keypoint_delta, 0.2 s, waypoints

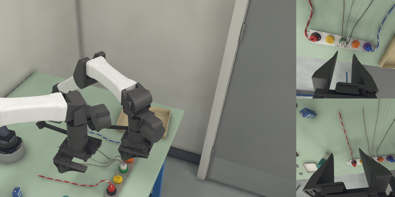R -212 835 723, -3 100 1, 30 0 95, 75. L -28 871 801, 6 100 1, 33 -3 94, 44. Camera 955, 3 62 79, 100 -5 0

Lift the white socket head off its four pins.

L500500500501501499501501499
